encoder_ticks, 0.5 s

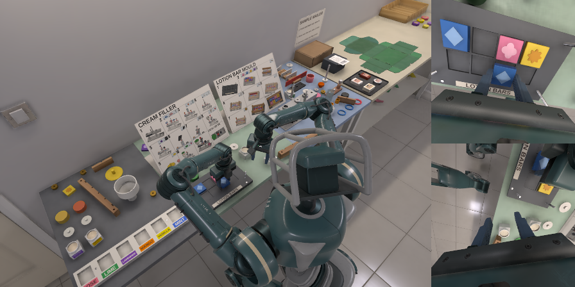R joints 104 39 -79 121 -70 101 -34, 337 -121 166, 0 0 -100, 87 49 0, 48. L joints 118 13 -120 101 -65 64 75, 412 22 46, 0 0 -100, 0 -100 0, 43. Torso joints 248. Base. Camera -143 440 1056, 56 -39 -73, -61 -79 -5
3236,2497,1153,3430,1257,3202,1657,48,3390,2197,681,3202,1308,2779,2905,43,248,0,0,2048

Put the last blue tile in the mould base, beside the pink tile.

3236,2496,1153,3430,1257,3202,1657,48,3374,2191,669,3199,1293,2763,2910,34,248,0,0,2048
